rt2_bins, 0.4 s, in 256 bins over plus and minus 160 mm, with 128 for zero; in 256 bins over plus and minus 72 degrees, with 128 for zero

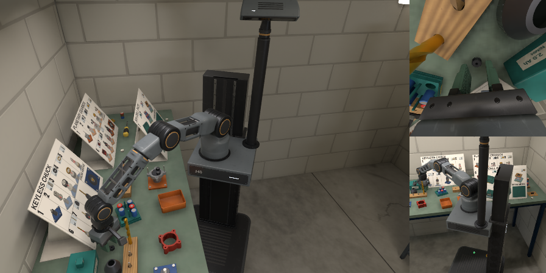R 601 -278 30, 0 0 -100, 98 -19 0, 32. Base. Camera 1129 223 915, -82 -21 -54, -26 97 1

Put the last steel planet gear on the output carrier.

0 128 128 115 128 128 128 255 128 128 128
